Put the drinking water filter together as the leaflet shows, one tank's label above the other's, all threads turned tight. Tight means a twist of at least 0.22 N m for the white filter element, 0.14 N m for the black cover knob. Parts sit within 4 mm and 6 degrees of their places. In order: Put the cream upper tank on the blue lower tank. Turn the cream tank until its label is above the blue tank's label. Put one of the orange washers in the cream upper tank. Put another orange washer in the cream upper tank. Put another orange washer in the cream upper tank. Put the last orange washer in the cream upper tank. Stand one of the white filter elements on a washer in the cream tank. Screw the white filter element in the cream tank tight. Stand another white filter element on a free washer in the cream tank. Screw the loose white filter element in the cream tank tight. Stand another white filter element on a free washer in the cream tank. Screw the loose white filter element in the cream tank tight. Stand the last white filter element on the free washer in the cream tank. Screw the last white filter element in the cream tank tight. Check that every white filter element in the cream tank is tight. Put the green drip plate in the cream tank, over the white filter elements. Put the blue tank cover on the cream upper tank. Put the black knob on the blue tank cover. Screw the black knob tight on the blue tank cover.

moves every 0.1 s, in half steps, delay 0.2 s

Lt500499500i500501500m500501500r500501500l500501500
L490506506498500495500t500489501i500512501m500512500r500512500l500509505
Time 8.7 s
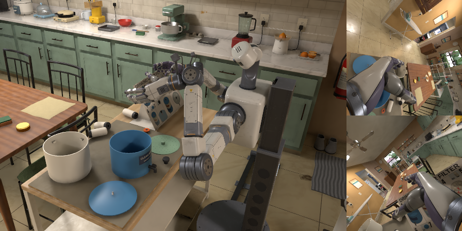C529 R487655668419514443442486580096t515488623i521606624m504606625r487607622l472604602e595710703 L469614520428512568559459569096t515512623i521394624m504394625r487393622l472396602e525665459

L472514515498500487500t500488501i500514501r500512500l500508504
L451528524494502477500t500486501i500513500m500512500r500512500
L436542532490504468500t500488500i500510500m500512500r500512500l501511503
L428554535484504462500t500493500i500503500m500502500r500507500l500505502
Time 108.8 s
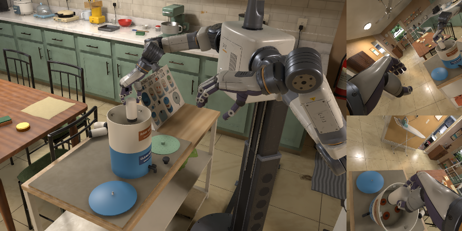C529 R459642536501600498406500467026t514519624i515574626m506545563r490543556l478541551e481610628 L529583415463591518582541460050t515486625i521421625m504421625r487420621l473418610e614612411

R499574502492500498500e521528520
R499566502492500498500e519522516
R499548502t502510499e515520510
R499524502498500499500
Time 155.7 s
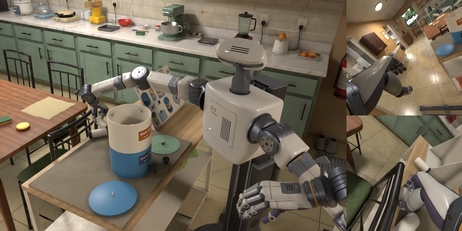C529 R397724639493599488550514586026t514518624i515574625m507544566r490541560l478541554e466646614 L554638382460591508589541482050t515486625i521421625m504421625r487420621l473418610e637667399

R541474483508500493500
R544480480510500494500
R548488478510500494500
R550496477507500495500
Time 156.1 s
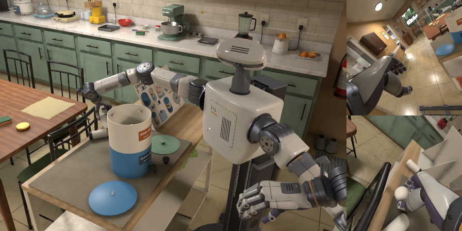C529 R404717636496600494550507586026t516518624i515574625m507544566r490541559l478541554e472642622 L554638382460591508589541482050t515486625i521421625m504421625r487420621l473418610e637667399

R555500477
R555504477502500496500
R551504479
R543502482
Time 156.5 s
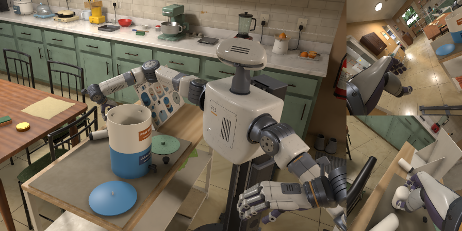C529 R414715631499600500550501587026t516518624i515573625m507544566r490541559l478541554e479642628 L554638382460591508589541482050t515486625i521421625m504421625r487420621l473418610e637667399

R531490489
R513474496
R503470499
R500482500
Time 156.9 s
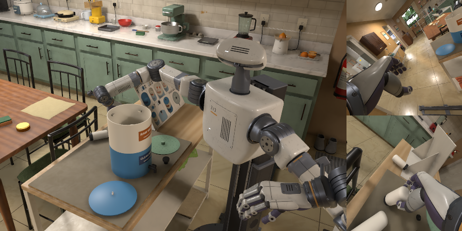C529 R423714627500600501550500587026t515517624i515573625m507544566r490541559l478541554e484642632 L554638382460591508589541482050t515486625i521421625m504421625r487420621l473418610e637667399

hold
hold
hold
R501496498 L500498500
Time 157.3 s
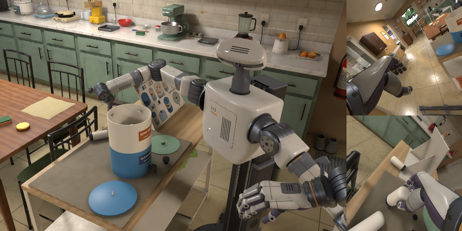C529 R424710628500600500550500587026t515517624i515573625m507544566r490541559l478541554e485642633 L554638382460591508589541482050t515486625i521421625m504421625r487420621l473418610e637667399

R501488498e500490500 L500490500e500490500
R500478500e500478500 L500480500e500480500
R500468500e500466500 L502470501e499470502
R500460500e500460500 L502462501e500462500
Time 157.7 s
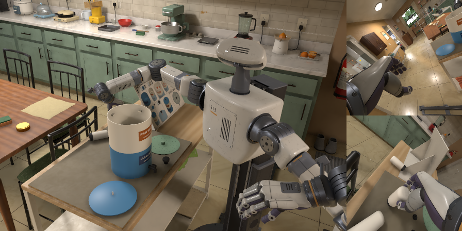C529 R423709627500600500550500587026t515517624i515573625m507544566r490541559l478541554e485640633 L554637382460591508589541482050t515486625i521421625m504421625r487420621l473418610e637665399

R500450500e502458501 L501452498e501452498
R500446500e502458501 L501448498e500448496
R500452500e502460501 L500452500e499454497
R501456498e502460501 L500456500e500458500
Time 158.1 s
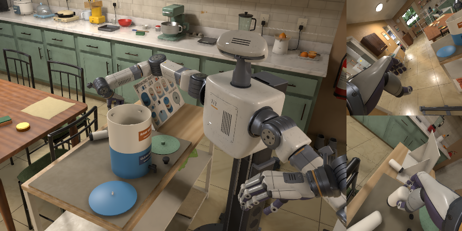C529 R423702627500600500550500587026t515517624i515573625m507544566r490541559l478541554e485634633 L554629382460591508589541482050t515486625i521421625m504421625r487420621l473418610e637658399

R500460500e500460500 L500462500e500460500
R500462500e500460500 L500464500e501464503
R502460501e500460500 L500460500e500460500
R501458498e500458500 L501460498e500460500
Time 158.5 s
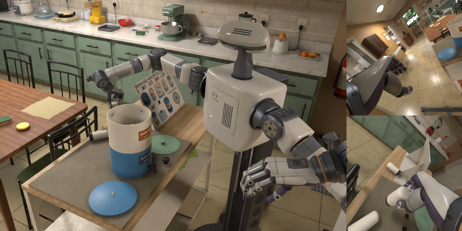C529 R423691627500600500550500587026t515517624i515573625m507544566r490541559l478541554e486624633 L554619382460591508589541482050t515486625i521421625m504421625r487420621l473418610e637647399

R500458500e500458500 L501460498e499460502
R500456500e500456500 L500458500e500458500
R500456500e500456500 L500458500e500458500
R500456500e500458500 L502458501e500458500
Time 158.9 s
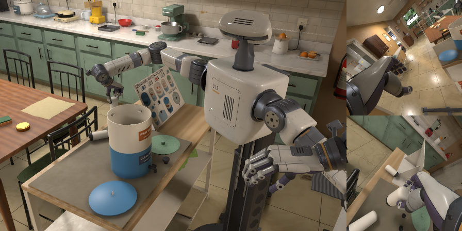C529 R423684627500600500550500587026t515517624i515573625m507544566r490541559l478541554e486617633 L554612382460591508589541482050t515486625i521421625m504421625r487420621l473418610e637641399

R500458500e500458500 L502460501e500460500
R501456498e500458500 L500458500e500458500
R501456498e500458500 L501458498e500458500
R500456500e500458500 L501458498e500458500
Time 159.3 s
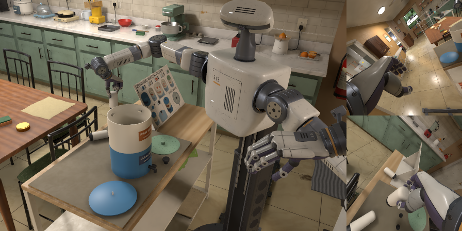C529 R423675627500600500550500587026t515517624i515573625m507544566r490541559l478541554e486608633 L554603383460591508589541482050t515486625i521421625m504421625r487420621l473418610e637632399

R500458500e500458500 L500460500e500460500
R500458500e500458500 L500460500e500460500
R500458500t499507499e500458500 L500458500e500458500
R502456501e502458501 L501458498e500456500
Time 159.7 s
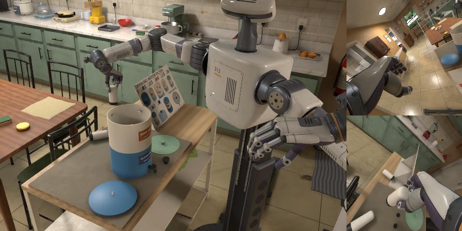C529 R423667627500600500550500587026t515517624i515573625m507544566r490541559l478541554e486600633 L554594382460591508589541482050t515486625i521421625m504421625r487420621l473418610e637624399

R502458501e500458500 L501460498e500460500
R501464498e498458499 L502466501e501464503
R501476498e496464498 L502476501e500474504
R500486500e498478499 L500488500
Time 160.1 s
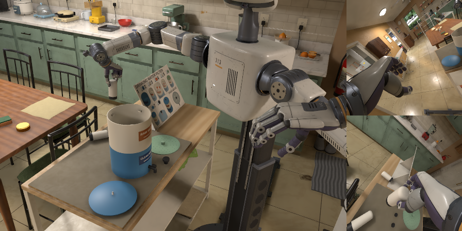C529 R423658628500600500550500587026t514517624i515573625m507544566r490541559l478541554e486591633 L554586382460591508589541482050t515486625i521421625m504421625r487420621l473418610e637615399

hold
hold
hold
R498496495 B500499499
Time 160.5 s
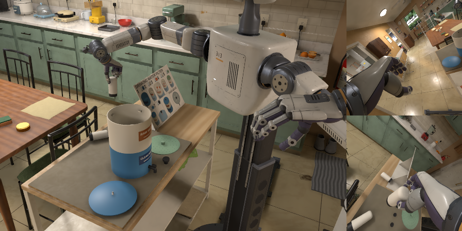C529 R424655628500600500550500587026t514517624i515573625m507544566r490541559l478541554e485586633 L554583382460591508589541482050t515486625i521421625m504421625r487420621l473418610e637612400

R494496486 B498499497
R487498477500498500500 B496498494
R483498468500496500500 B495496491
R477500461500494500500 B493496489
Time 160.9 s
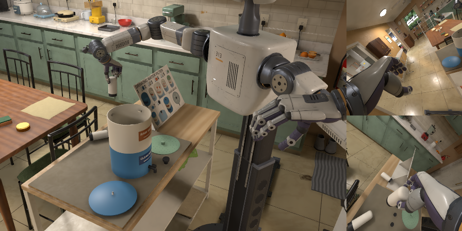C529 R423655627500600500550500586026t514517624i515573625m507544566r490541559l478541554e485586634 L553583383460591508589541482050t515486625i521421625m504421625r487420621l473418610e636612400

R471500451500494500500t502507499 B491495486
R468498440500494500500 B490493484
R463496433499492502500 B489493482
R461498428499492502500 B488493480
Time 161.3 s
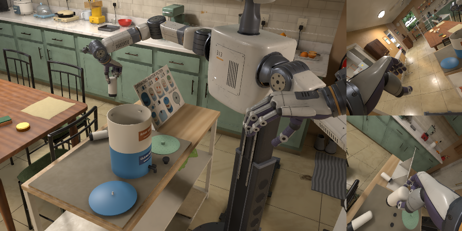C529 R423655627500600501550499587026t514517624i515573625m507544566r490541559l478541554e484586635 L550583387460591509589541479050t515486625i521421625m504421625r487420621l473418610e634612401

R460498421500492500500 B488492479
R459498418498490499500t500506499 B488491478
R456498416500490500500e446494443 B487490478
R458498417500490500500e448494444 B487490478
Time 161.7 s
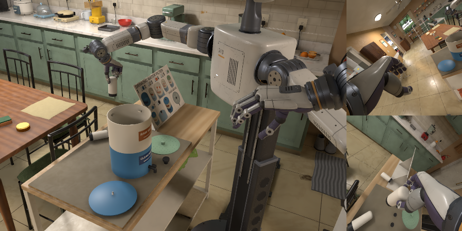C529 R424655627500600500550500586026t515518624i515574625m507544566r490541559l478541554e483586638 L544583395461591512587541473050t515486625i521421625m504421625r487420621l473418610e627612404

R459498418500490500500e450496440 B488490478
R462498422500492500500 B489491478
R463498424499492502500 B489491480
R467498429499492502500 B490491482
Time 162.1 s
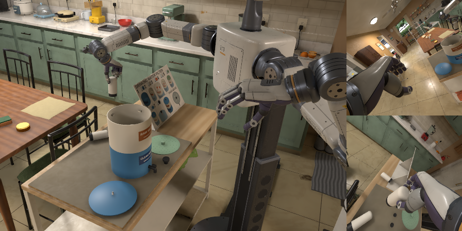C529 R424655628500600500550500587026t515517624i515573625m507544566r490541559l478541554e482585639 L538583404462591514585541468050t515486625i521421625m504421625r487420621l473418610e623612407

R470498437500492500500 B491492484
R474498446500494500500 B492493485
R478498455500496500500 B494494488
R483498464500496500500 B496496491
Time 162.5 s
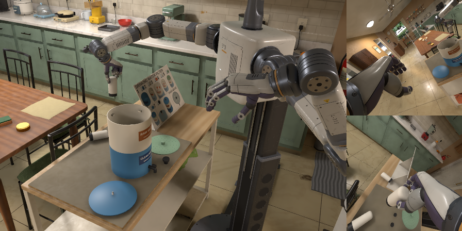C529 R424655628500600500550500587026t515517624i515573625m507544566r490541559l478541554e483586640 L533583412462591516583541463050t515486625i521421625m504421625r487420621l473418610e618612410

R488498471 B497497494
R493498483 B498498496
hold
hold
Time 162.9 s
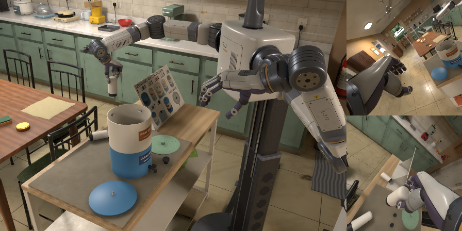C529 R424655628500600500550500586026t515517624i515573625m507544566r490541559l478541554e483587639 L530583416463591517582541461050t515486625i521421625m504421625r487420621l473418610e615612412

hold
hold
R498488499500486500500
R495474497500468500500t499510499i501491499m500501499r500501499l501500499
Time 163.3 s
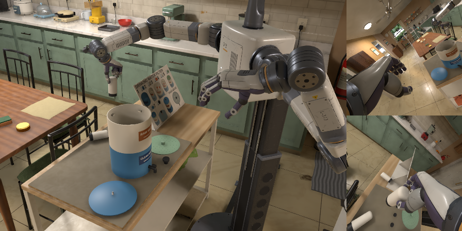C529 R424655628500600500551500586026t515517624i515573625m507544566r490541559l478541554e483587639 L530583416463591517582541460050t515486625i521421625m504421625r487420621l473418610e615612412

R492458489500452500500t499511499i501490499m500501498r500501498l500500498
R490448477500440500500m500501498l500501498
R488442458500436500500m500500498r500501498l500501498
R489442438500436500500t501511498m500500498e504468505
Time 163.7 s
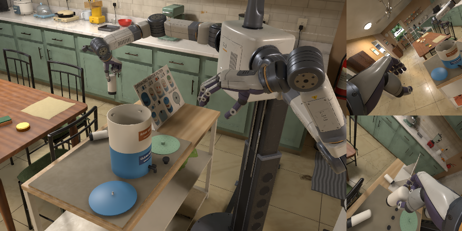C529 R422651627500600500533500594026t514518624i515573625m507545565r490542558l478541553e484584642 L530583416463591517582541460050t515486625i521421625m504421625r487420621l473418610e615612412

R491446418500442500500e497468492
R494452407500448500500e491472482
R498458395500454500500e483480468
R504466389500460500500e478484459
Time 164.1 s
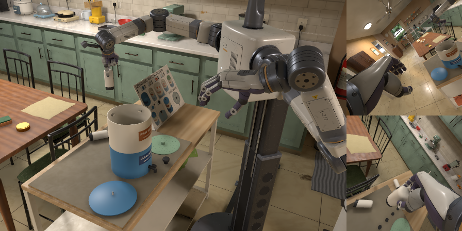C529 R420639616500600500490500599026t514518624i515574626m507545563r490543557l478542551e486578643 L530583416463591517582541460050t515486625i521421625m504421625r487420621l473418610e615612412

R513472380500466500500e475482449
R517476376500472500500e474482441
R527484374500476500500e474488437
R533490373498480499500e474488428
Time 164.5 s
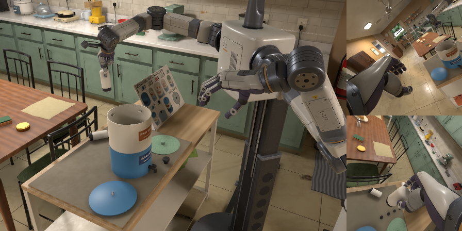C529 R421632593500600500461499592026t514518624i515574626m507545563r490543556l478542551e481575635 L530583416463591517582541460050t515486625i521421625m504421625r487420621l473418610e615612412

R544500376498484499500e478476421
R552506378500486500500e482468414
R561514387500490500500e486472414
R565520401498494499500e491478421
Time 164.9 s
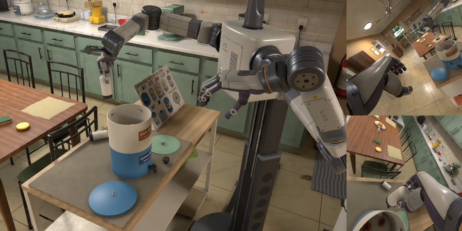C529 R427630568500600500448500585026t514518624i515574626m507545563r490543556l478542551e476571620 L530583416463591517582541460050t515486625i521421625m504421625r487420621l473418610e615612412

R559520425e497476436
R544516451e499486454
R523510478500500500500e499496479
R510504494e499500493
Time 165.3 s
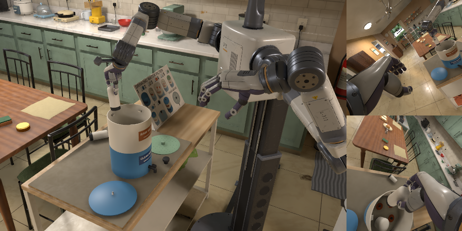C529 R440634547500600500443500582026t514518624i515574626m507545563r490543556l478542551e474566604 L530583416463591517582541460050t515486625i521421625m504421625r487420621l473418610e615612412

hold
hold
hold
hold
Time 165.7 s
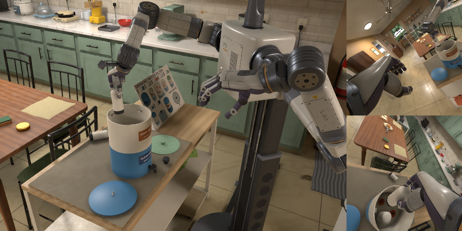C529 R443635544500600500443500582026t514518624i515574626m507545563r490543556l478542551e474565601 L530583416463591517582541460050t515486625i521421625m504421625r487420621l473418610e615612412

hold
R498498499
hold
R501498498
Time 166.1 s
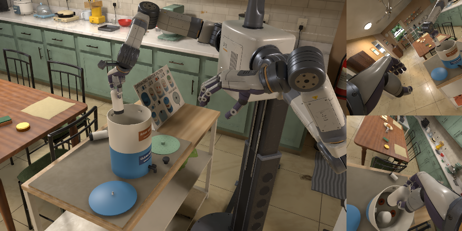C529 R443635544500600500443500582026t514518624i515574626m507545563r490543556l478542551e474565601 L530583416463591517582541460050t515486625i521421625m504421625r487420621l473418610e615612412

hold
hold
hold
R500522500502500501500
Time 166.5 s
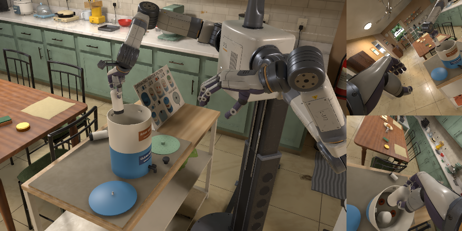C529 R443635544500600500443500582026t514518624i515574626m507545563r490543556l478542551e474565600 L530583416463591517582541460050t515486625i521421625m504421625r487420621l473418610e615612412

R500548500505500503500
R500566500507500504500
R498568499508500506500
R498572499508500506500e495534470
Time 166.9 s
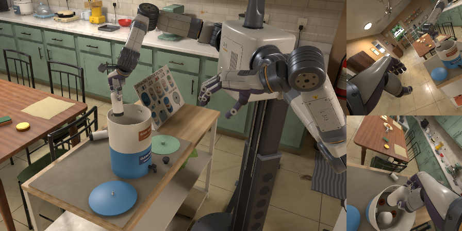C529 R443642544499600503443497582026t514518624i515574626m507545563r490543556l478542551e473570598 L530583416463591517582541460050t515486625i521421625m504421625r487420621l473418610e615612412

R499572497506500505500e496536469
R500564500506500505500e498532474
R502552501504500505500t502510499i501489498r500500499
R500530500
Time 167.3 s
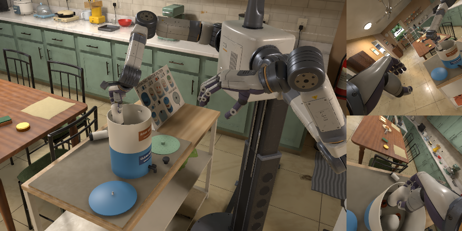C529 R442655544495600507443491582026t514518624i515574626m507545563r490543556l478542551e472575593 L530583416463591517582541460050t515486625i521421625m504421625r487420621l473418610e615612412

R500510500502500501500
hold
hold
hold
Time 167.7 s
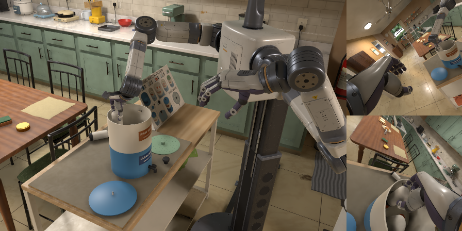C529 R442662544493599510444488582026t515518625i515573626m507545563r490543556l478542551e472580591 L530583416463591517582541460050t515486625i521421625m504421625r487420621l473418610e615612412

R502518501
R502534501
R504544502
R502538501
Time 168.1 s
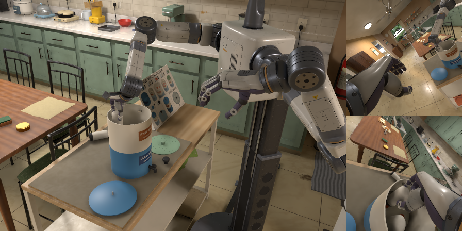C529 R442664544493599510444488582026t515518625i515573626m507545563r490543556l478542551e472582590 L530583416463591517582541460050t515486625i521421625m504421625r487420621l473418610e615612412

R502524501t500511498
hold
hold
hold
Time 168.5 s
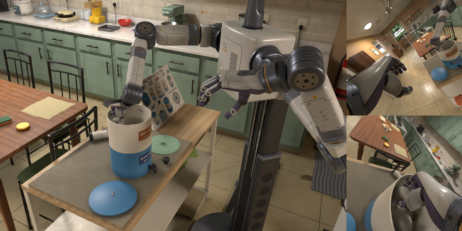C529 R443671544493599510444488582026t515518625i515573626m507545563r490543556l478542551e472585589 L530583416463591517582541460050t515486625i521421625m504421625r487420621l473418610e615612412

hold
R500500500
R500502500
R500506500
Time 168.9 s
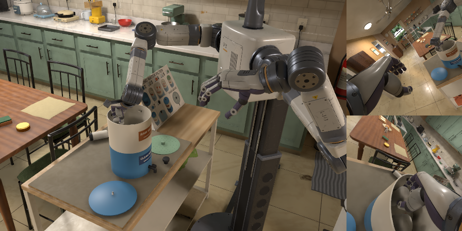C529 R443671544493599510444488582026t515518624i515573626m507545563r490543556l478542551e472585589 L530583416463591517582541460050t515486625i521421625m504421625r487420621l473418610e615612412

R502510501
R502512501
R502510501
R502506501
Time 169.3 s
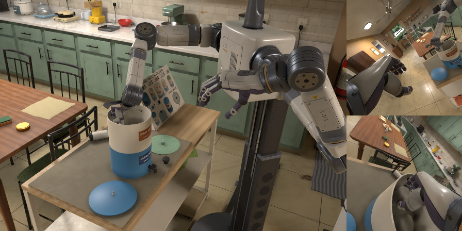C529 R443672544493599510444488582026t515518624i515573626m507545563r490543556l478542551e472586589 L530583416463591517582541460050t515486625i521421625m504421625r487420621l473418610e615612412

hold
Rt499510498i502490498
hold
hold
R500504500t499505499i500495499
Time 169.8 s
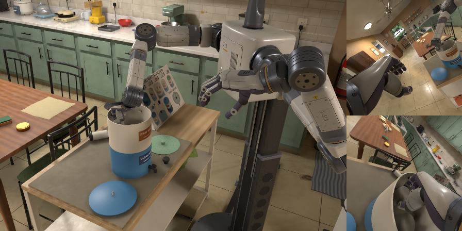C529 R443673544493599510444488582026t515518624i515573626m507545563r490543556l478542551e472587589 L530583416463591517582541460050t515486625i521421625m504421625r487420621l473418610e615612412

Rt500500501i499500500
Rt500498500i499502500
Rt500496500i500504500
Rt500494500i500508500m500499503r500499502l500499501
Rm500499506r500497503l500500503
